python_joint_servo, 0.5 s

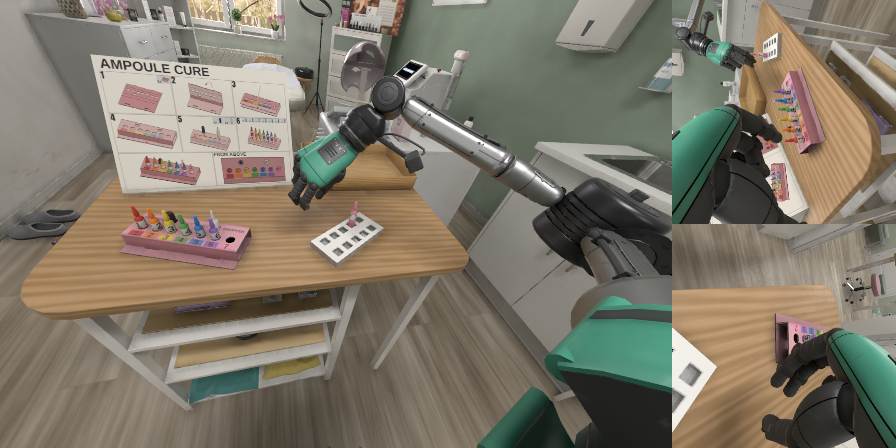R joints 92 67 -65 103 112 -73 -81, 539 -222 928, 43 3 -90, -26 96 -10, 25, tips 15 27 125, 24 67 125, 6 66 126, -10 41 66, -22 39 59. L joints 126 80 -96 95 136 -73 -108, 539 314 1007, 60 -20 -78, 32 95 0, 61, tips 15 5 124, 15 -99 126, 6 -44 74, -10 -40 66, -21 -39 60. Torso joints 152. Base. Head -30 28. Camera 188 -45 1198, 63 -44 -65, -48 -87 12
right.servo_j([1.599, 1.174, -1.130, 1.801, 1.957, -1.281, -1.407])
right.gripper.move(0.025)
right.move_thumb(0.015, 0.027, 0.125)
right.move_index(0.024, 0.067, 0.125)
right.move_middle(0.006, 0.066, 0.126)
right.move_ring(-0.010, 0.041, 0.066)
right.move_little(-0.022, 0.039, 0.059)
left.servo_j([2.194, 1.402, -1.679, 1.661, 2.380, -1.270, -1.884])
left.gripper.move(0.061)
left.move_thumb(0.015, 0.005, 0.124)
left.move_index(0.015, -0.099, 0.126)
left.move_middle(0.006, -0.044, 0.074)
left.move_ring(-0.010, -0.040, 0.066)
left.move_little(-0.021, -0.039, 0.060)
torso.move(0.152)
base.move(0.000, 0.000, 0.000)
head.move(-0.520, 0.490)

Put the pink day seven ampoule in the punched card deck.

right.servo_j([1.521, 1.420, -1.083, 1.826, 1.997, -1.244, -1.467])
right.move_little(-0.021, 0.039, 0.059)
left.servo_j([2.195, 1.400, -1.679, 1.659, 2.379, -1.271, -1.884])
left.move_thumb(0.015, 0.006, 0.124)
left.move_index(0.015, -0.099, 0.125)
